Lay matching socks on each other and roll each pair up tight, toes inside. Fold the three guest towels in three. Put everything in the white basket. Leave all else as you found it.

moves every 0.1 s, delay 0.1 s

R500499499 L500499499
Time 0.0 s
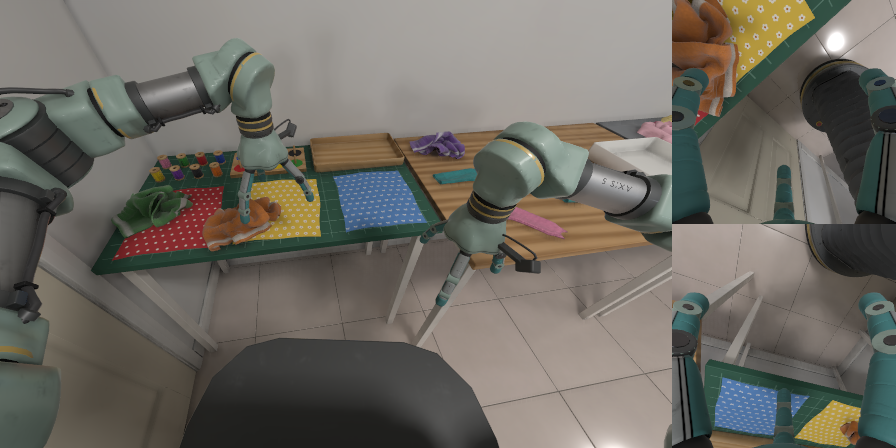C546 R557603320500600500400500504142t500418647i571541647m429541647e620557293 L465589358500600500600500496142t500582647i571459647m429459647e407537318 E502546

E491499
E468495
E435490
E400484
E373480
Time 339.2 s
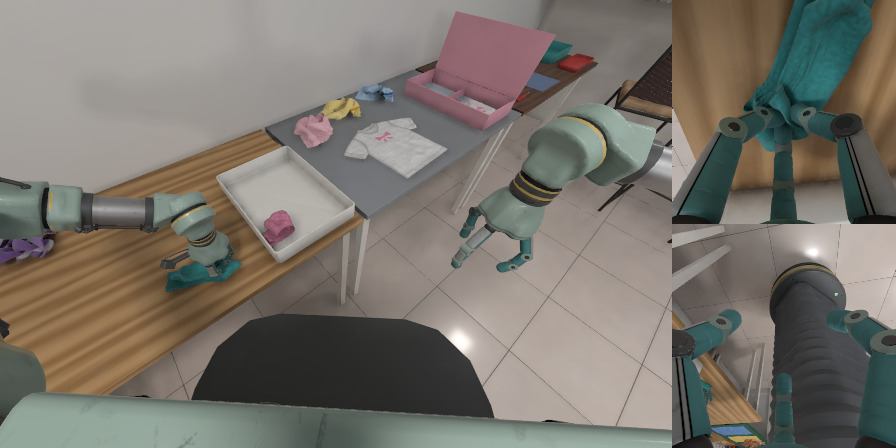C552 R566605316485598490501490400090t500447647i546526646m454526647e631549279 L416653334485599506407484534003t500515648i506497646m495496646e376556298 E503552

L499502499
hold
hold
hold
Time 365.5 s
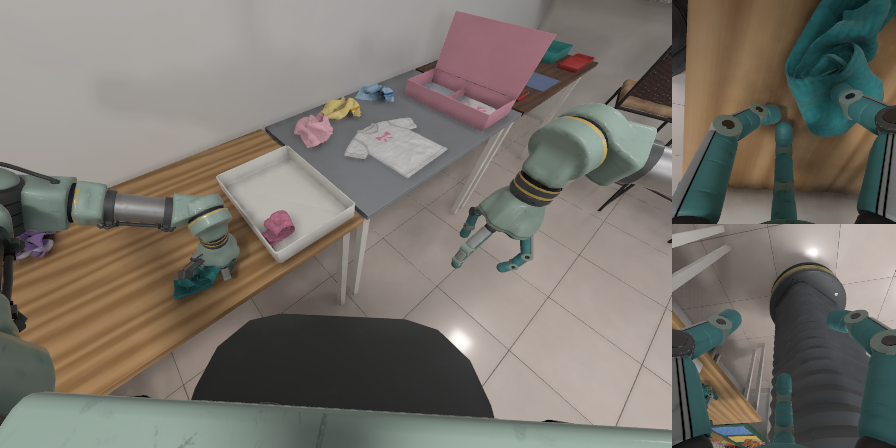C552 R566605316485598490501490400090t500447647i546526646m454526647e631549279 L421654332481598500402481503037t500556647i510495647m491494647e380557303 E503552

L499503499501501500500
hold
hold
hold
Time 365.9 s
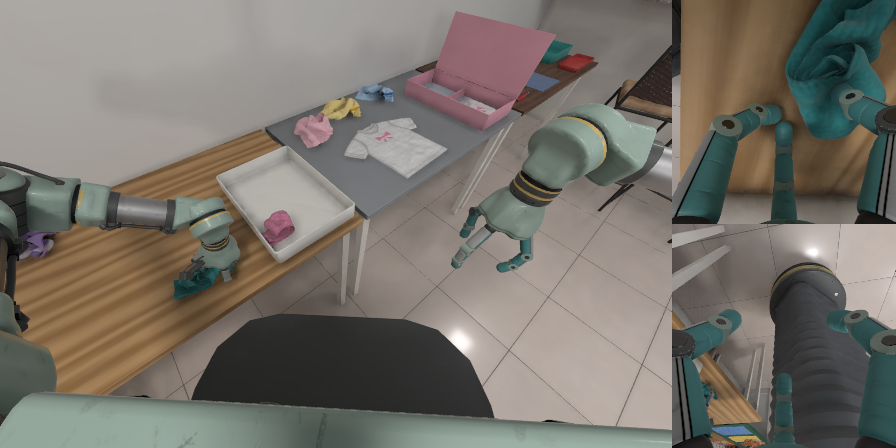C552 R566605316485598490501490400090t500447647i546526646m454526647e631549279 L421655332481598501402481504037t500557647i510495647m491494647e381557303 E503552

L499500499499500500500t500495500i498501500m501501500
L498501499t500494500
L497501499499500501500
L496501499t500495500
L496500499500501501500t500495500
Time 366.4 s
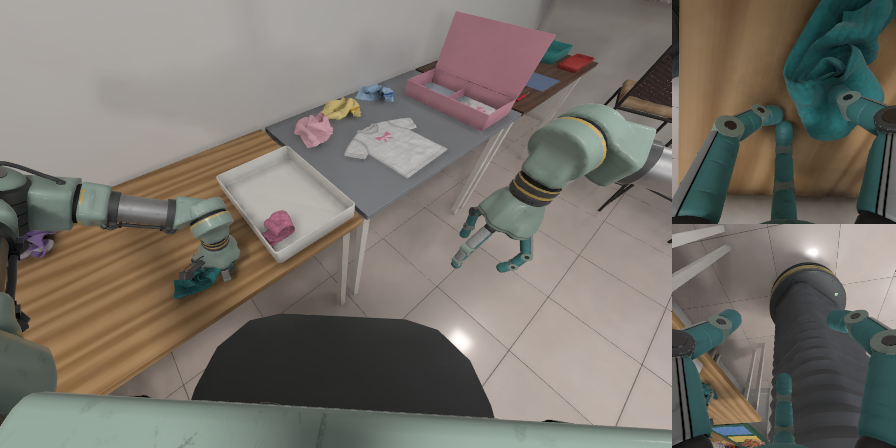C552 R566605316485598490501490400090t500447647i546526646m454526647e631549279 L420655332480598500402480504033t500553647i509495647m491495647e381557304 E503552

L495500499500501501500t500495500
L495500499500500502500t500495500
L495500499500500502500t500495500
L495500500500500502500t500495500
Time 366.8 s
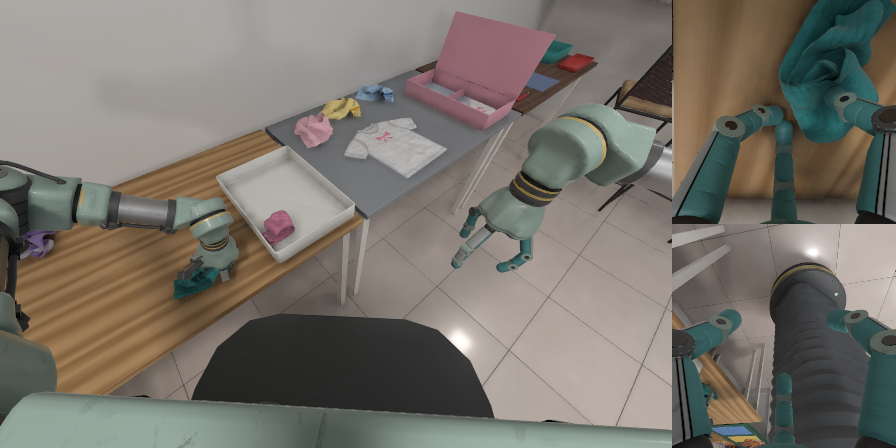C552 R566605316485598490501490400090t500447647i546526646m454526647e631549279 L419655332478598501403478504030t500549646i508496647m491495647e381557304 E503552

L495500500500500502500t500495500
L495500500500500502500t500495500
L496500499501500502500t500495500
L496500499501500502500t500495500
